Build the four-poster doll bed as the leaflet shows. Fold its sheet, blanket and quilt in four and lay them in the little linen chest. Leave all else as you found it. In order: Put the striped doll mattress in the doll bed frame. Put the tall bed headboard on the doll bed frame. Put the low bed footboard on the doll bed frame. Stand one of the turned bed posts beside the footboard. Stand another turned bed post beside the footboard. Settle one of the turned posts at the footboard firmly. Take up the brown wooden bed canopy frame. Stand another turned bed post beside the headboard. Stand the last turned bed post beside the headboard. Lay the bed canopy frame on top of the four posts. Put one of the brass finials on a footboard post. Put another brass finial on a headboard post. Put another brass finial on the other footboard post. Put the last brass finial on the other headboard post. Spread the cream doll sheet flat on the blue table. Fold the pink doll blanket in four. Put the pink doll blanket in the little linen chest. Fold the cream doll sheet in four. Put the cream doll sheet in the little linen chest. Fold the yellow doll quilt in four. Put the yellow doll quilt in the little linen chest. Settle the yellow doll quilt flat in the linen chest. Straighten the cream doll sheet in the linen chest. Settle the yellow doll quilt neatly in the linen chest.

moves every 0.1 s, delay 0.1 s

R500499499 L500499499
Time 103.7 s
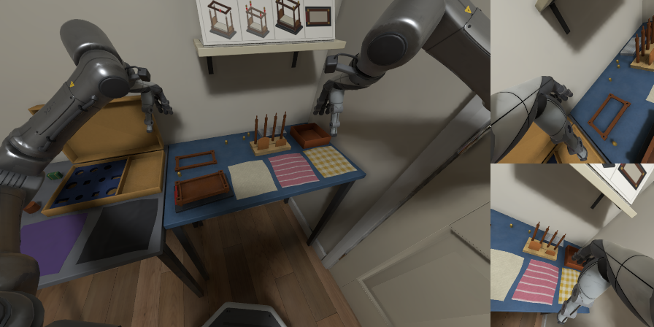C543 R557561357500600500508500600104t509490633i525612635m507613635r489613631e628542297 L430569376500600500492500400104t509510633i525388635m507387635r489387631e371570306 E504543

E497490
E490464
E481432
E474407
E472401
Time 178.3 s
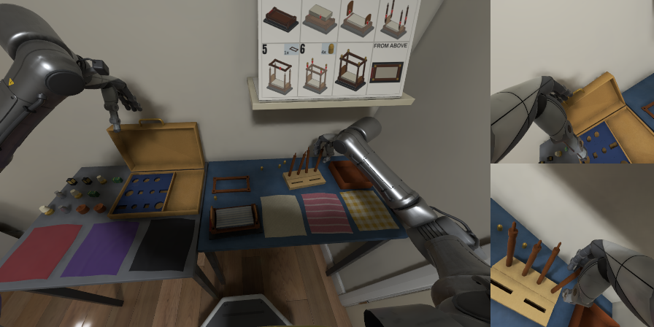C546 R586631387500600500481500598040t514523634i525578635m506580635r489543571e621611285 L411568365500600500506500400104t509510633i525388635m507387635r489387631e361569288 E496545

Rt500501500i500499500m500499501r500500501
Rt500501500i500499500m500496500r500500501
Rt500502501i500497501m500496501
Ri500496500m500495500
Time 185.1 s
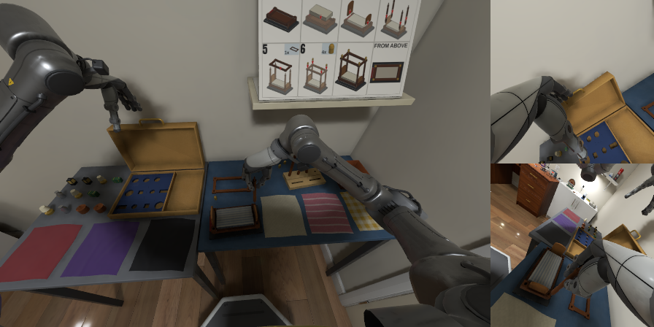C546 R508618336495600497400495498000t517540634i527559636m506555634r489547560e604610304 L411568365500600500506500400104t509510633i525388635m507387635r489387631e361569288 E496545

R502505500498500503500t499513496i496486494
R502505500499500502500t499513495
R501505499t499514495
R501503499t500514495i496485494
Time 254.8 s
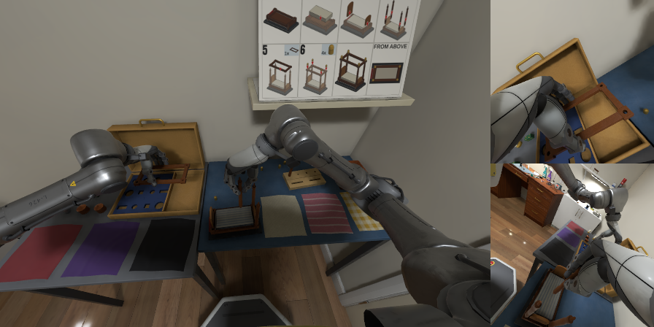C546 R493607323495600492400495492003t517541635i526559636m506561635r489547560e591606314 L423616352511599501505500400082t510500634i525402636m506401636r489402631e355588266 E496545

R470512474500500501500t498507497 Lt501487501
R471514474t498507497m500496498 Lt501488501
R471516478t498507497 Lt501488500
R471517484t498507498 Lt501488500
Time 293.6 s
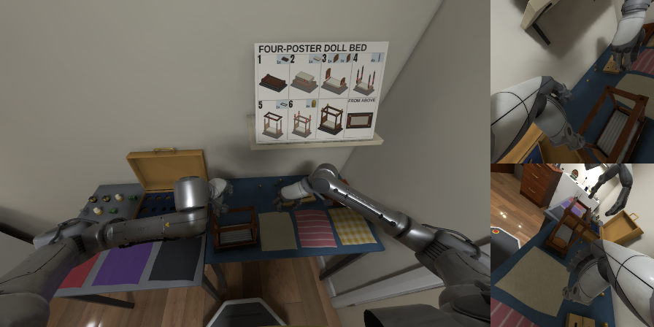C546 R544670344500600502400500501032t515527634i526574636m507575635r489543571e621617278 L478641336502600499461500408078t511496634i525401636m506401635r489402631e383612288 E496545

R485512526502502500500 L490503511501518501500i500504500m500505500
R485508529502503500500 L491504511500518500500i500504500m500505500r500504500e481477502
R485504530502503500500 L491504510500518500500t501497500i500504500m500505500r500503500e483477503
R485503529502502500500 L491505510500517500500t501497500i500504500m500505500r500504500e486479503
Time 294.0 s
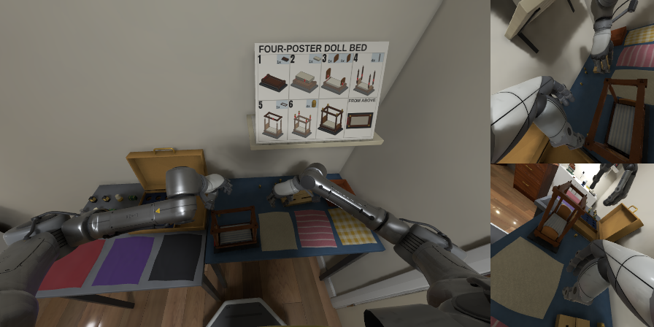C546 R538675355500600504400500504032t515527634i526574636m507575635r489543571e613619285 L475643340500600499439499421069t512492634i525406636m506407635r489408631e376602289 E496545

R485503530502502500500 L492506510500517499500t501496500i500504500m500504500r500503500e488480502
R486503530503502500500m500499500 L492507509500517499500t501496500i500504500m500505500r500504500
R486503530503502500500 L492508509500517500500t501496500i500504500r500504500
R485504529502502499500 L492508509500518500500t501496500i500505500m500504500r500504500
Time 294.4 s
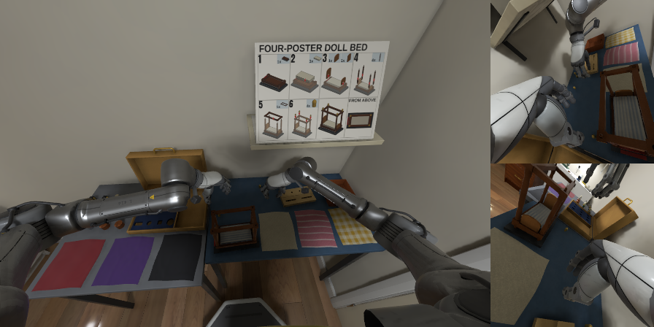C546 R533677368500600507400500507031t515527634i526574636m507574635r489543571e604619294 L472646345499600499422499438058t512487634i525411636m506413635r489412631e372595291 E496545

R485504530502503499500 L492508510500518499500t501496500i500505500m500503500r500503500
R485503530502503500500i500499500 L493509508500517499500t501496500i500505500m500504500r500504500
R486503529502502500500t500501500 L494509507500517500500t501496500i500504500m500503500
R487504529502502500500 L495511506500517500500t500499500i500502500m500501500r500504500
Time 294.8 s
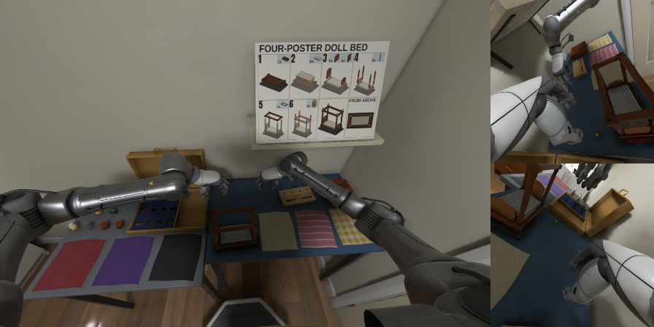C546 R527679381501600508401500510031t515527634i526574636m507574635r489543571e593618303 L469650349500600499409499459048t513482634i525418636m506418635r489417632e372587294 E496545

R488509528502502500500 L495518506500513500500t500494499i500504499m500502499
R490514526502501500500 L495527505500508500500t500498500i500503500m500503500r500503500
R493519518 L497534502500504500500t501496500i500503500m500504500r500502500
R496520510 L499538499500502500500t500498500i500501500m500501500r500503500
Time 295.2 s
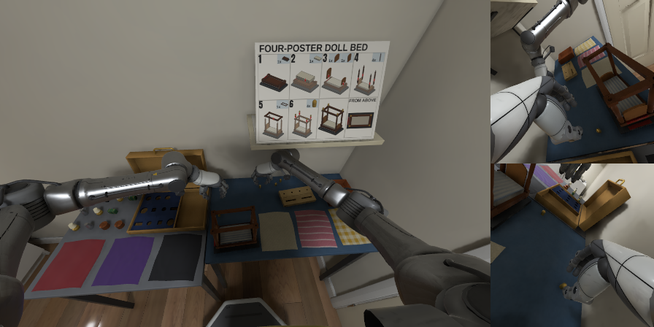C546 R522684393501600510401500512030t515528634i526573636m507574635r489543571e581616310 L467659351500600499403499475041t514478634i525422635m506421635r489421631e374588296 E496545

R499518503 L501540497501501500500t500493499i500504499m500501499
R501514499 L500540496501501500500t500499500i500503500m500503500r500503500
R501507498 L501539497t500498501m500504501
L500538498500501500500t500498500m500500501r500502500
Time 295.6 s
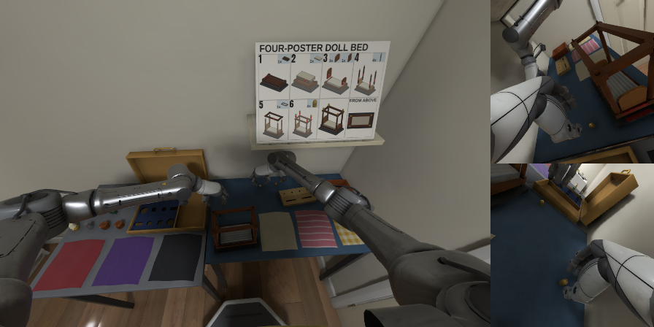C546 R522691394501599510401500512030t515528634i526573636m507574635r489543571e577616311 L466675351500600499403500477034t515474634i525425635m506424635r489424631e378597295 E496545

R500499499 L500533498t500501500m500501500e512514502
L500528498t500499500
L500520499t500496499i500502499m500503499
L501515498t500499500i500501500m500501500
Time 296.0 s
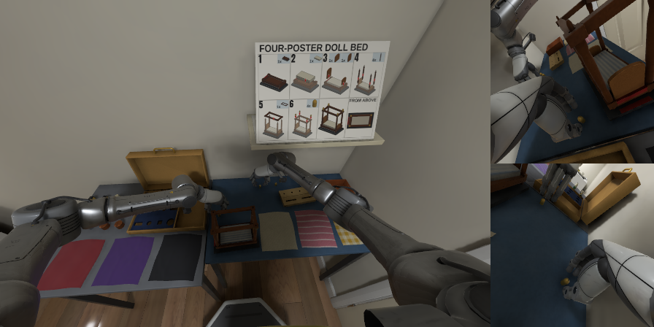C546 R522691394501599510401500512030t515528634i526573636m507574635r489543571e577616311 L466689350500600499403500478032t515473634i525425635m506425635r489426631e382602295 E496545

L501508498t500499500
L500502499t500496500i500502500m500501500
Lt500501500i500500501m501500500
Li500499500
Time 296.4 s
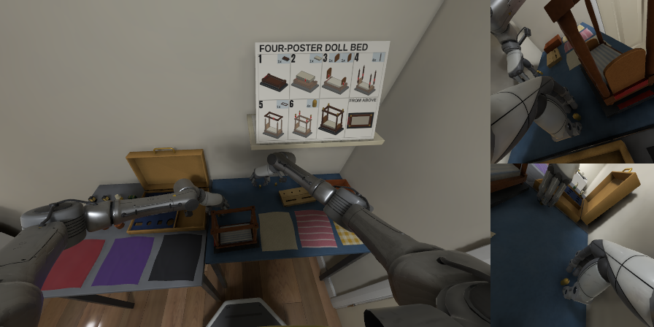C546 R522691394501599510401500512030t515528634i526573636m507574635r489543571e577616311 L467692350500600499403500478027t515470634i525427635m506426635r489426631e383603294 E496545

hold
hold
R501499498 L502499499m499500500
R502499498
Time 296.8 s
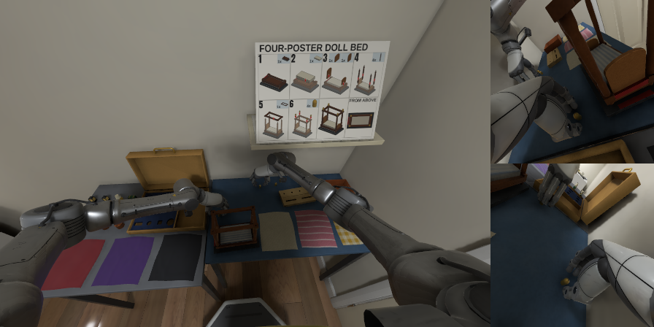C546 R522691394501599510401500512030t515528634i526573636m507574635r489543571e577616311 L467692351500600499403500478031t515473634i525426635m507426635r489426631e383603294 E496545

hold
R501498499
hold
hold
R500500498t500501500i500498500 L501501499501500500500t500498500i500503500m500502500r500502500
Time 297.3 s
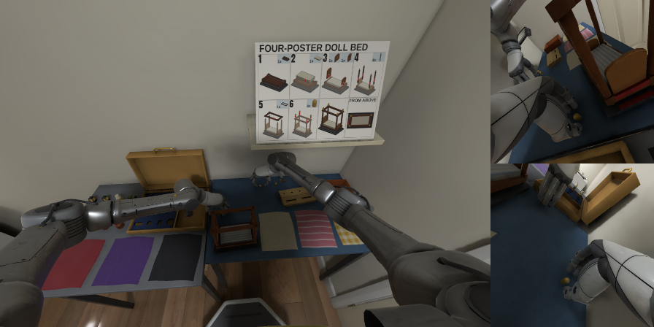C546 R522691394501599510401500512030t515528634i526573636m507574635r489543571e577616311 L467692351500600499403500478030t515473634i525426635m506426635r489426631e383603294 E496545

R500502498t500505499i500496499m500498499r500500499 L502503499i500501500m500501500r500504500
R500503498t500501500i500498500m500499500r500500501 L502505498t500493499i500503499m500502499
R500503499t500502500i500498500m500496500r500500501 L501505499501500500500t500499500i500502500m500502500
R500503499t500501500i500499500m500499500r500500501 Lt500502500i500499500m500499500
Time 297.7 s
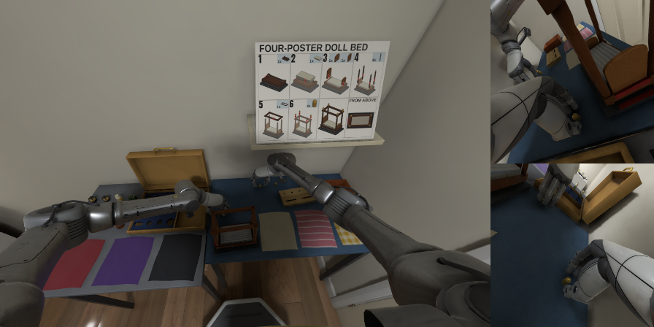C546 R522693394501599510401500512025t515530634i526570635m507572635r489543571e576617311 L467694351500600500403500478023t516468633i525429635m506428635r489429631e384605294 E496545

R500502498t500499500m500500501 Lt500499500i500501500m500501500
R500501498501501500500m500501500 Lt500501500i500500501m500501500
Rt500503500i500498500m500498500r500500499 Lt500501500i500499500m500499500
R501499499500500500500t500500501i500500501m500498500r500500499 Lt500497500i500502500m500501500
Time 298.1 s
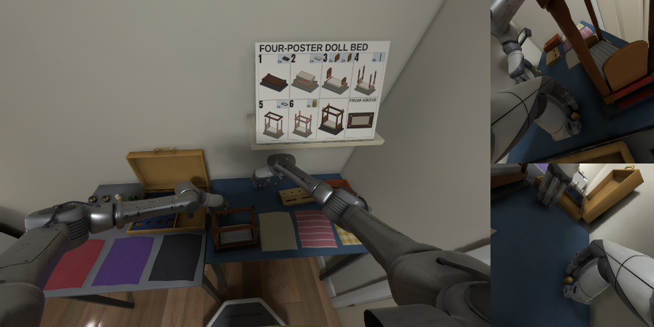C546 R522694394501599511401500513024t515530634i526569635m507571635r489543571e576617310 L467694351500600501403500478025t515470634i525428635m506429635r489429631e384605294 E496545

Rt500501500i500499500m500499500 Lt500492499i500504499m500502500
Ri500501500m500499500r500500501 Lt501491498i500505499m500503499
R500499498t500502500i500497500m500498500 Lt500502501i500500501m500500501r500502500
Rt501504500i500495500m500495500 Lt499502502i500502501m500503501r500505500
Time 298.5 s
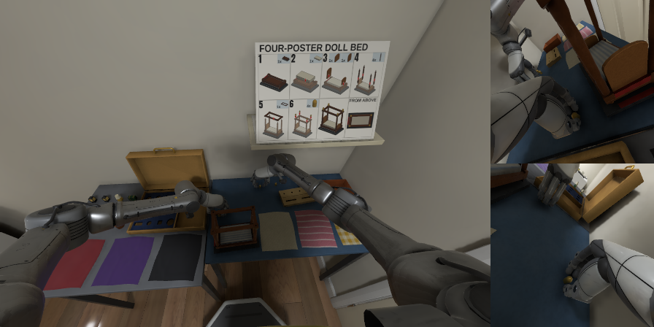C546 R522694394501599510401500512021t515532634i526568636m507569635r489543572e576617311 L467694351500600501403500478016t516464633i525432635m506430635r489430631e384605294 E496545

Ri500494500 Lt500501502i500503501m500504501r500505500
Rt501504500i500494500m500495500 Lt501497501i500506500m500506500r500505500
Rt501504500i500494500m500495500 Lt501495500i500506500m500506500r500505500
Ri500494499m500495500 Lt501494500i500507500m500506500r500505500
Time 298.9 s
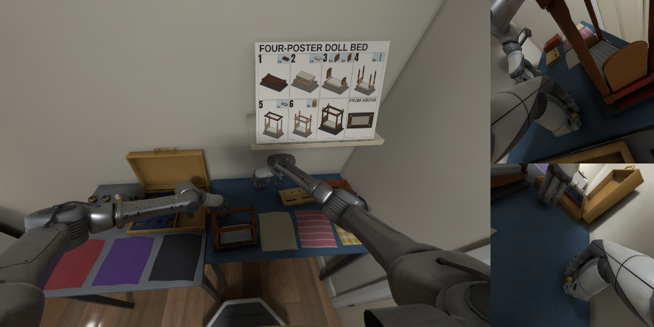C546 R522694394501599510401500512009t516536634i526561636m507563635r489543572e576617311 L467694351500600501403500478010t516463635i525437636m506436636r489437632e384605294 E496545

Rt500499500i500498499m500495500 Lt501494500i500507500m500506500r500506500
Rm500495500 Lt500500499i500501499m500506499r500506500
Rm500495500 Lt501494498i499504498m500501499r500506500
Rt501506498i499498499m500500499r500500499 Lt501489496i499506497m500501498
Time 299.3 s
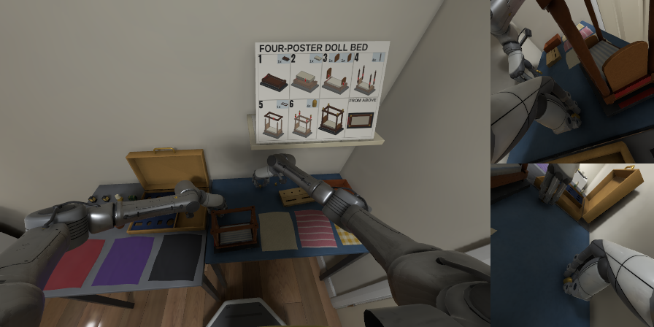C546 R522694394501599510401500512008t516534634i526559635m507558636r489543572e576617311 L467694351500600501403500478006t516463635i525440636m506441636r489444632e384605294 E496545

Rt501509498i499497499m500500499r500500497 Li499505499m500500499
Rt501508498 Lt501492498m500502499
Rt500506499i499496499m500498499r500500497 Lt501493498i499506498m500503499
Rt500505499r500500497 Lt501493498
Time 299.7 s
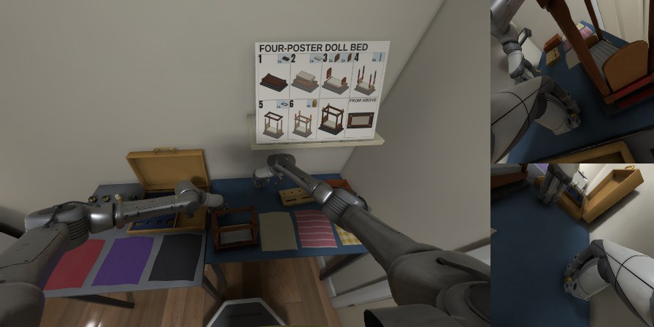C546 R522694394501599510401500512006t516537634i526560635m507559635r489544569e576617311 L467694351500600501403500478005t517461634i525440636m506439636r489446632e384605294 E496545

Rt500506499r500500497 Lt501492498
Lt501492498
Rr500501497 Lt501492498
Rt500507498 Lt501492498
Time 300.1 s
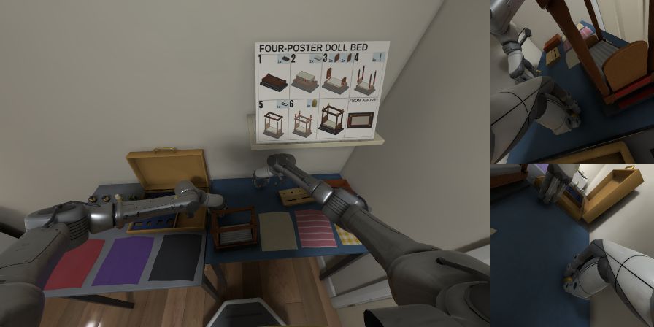C546 R522694394501599510401500512006t516537634i526559635m507559635r489544565e576617311 L467694351500600501403500478005t517461635i526440636m506439636r489446632e384605294 E496545

Rt500507498r500501498 Li498506498
R500497499t500507498r500501498 L501498499t501491498
R500490499t500507498i499495498m499497498 L501491499
R500481498t500507498r500501499 L500483499t501491497
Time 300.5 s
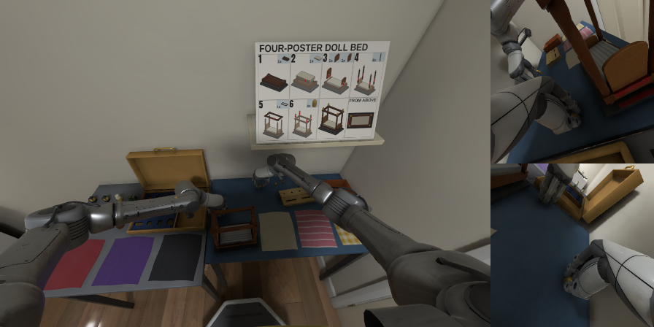C546 R522692394501599510401500512006t516537634i526559635m507559635r489545562e576617311 L467693351500600501403500478005t517461635i525440636m506439636r489446632e384605294 E496545

R501473494t500507498r500501499 L500475499t501491497m500503498
R502470488t500508498m500498499 L501470498499500500500t501491497
R505475477500499500500t500508498 L500467497t501491497i499507497
R507483466t500508498r500500499 L501466497t501491497
